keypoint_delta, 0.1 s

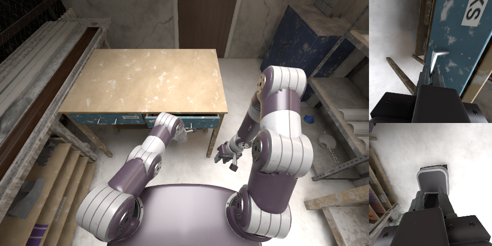R 179 757 301, -25 97 -1, 97 25 2, 35. L -27 908 590, -2 71 70, 0 -70 71, 12. Base. Head 0 55. Camera 1640, 0 82 57, 100 0 0

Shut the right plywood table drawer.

R500500501500501498500500498 L497502511500507492500490509 E499500
